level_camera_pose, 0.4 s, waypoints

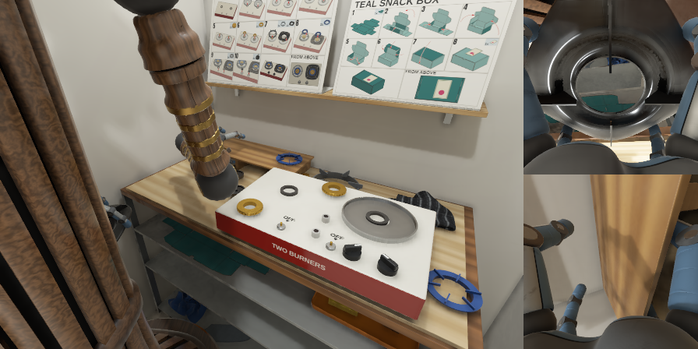R -161 476 1196, 50 37 78, -76 63 19, 148, tips 0 -85 179, 85 0 179, -3 83 179, -84 0 179. L -563 556 666, 12 98 13, -99 13 -5, 195, tips 0 126 167, 127 0 167, 0 -127 167, -127 0 167. Base. Camera 1362, -1 47 88, 100 1 0
R460619549550537578424563519148t500500500i500500500m500500500r500500500 L359639417512598513401513495195t500500500i500500500m500500500r500500500 B500500500

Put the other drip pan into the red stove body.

R460621549551538577426565517152m503504500 Lt494458511i434500513m501566512r562500512
